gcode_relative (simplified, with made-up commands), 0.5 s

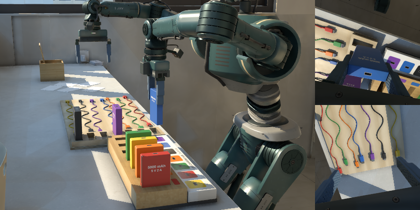R 496 -387 187, 0 11 -99, 100 2 1, 110. L 364 106 135, 0 0 -100, -11 99 0, 62. Base. Camera 675 1311 431, -25 -94 -25, -97 25 1

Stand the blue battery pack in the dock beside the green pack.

T2 G91 G1 X21.3 Y77.6 Z3.5 A0.5 B0.0 C30.5 S51.7
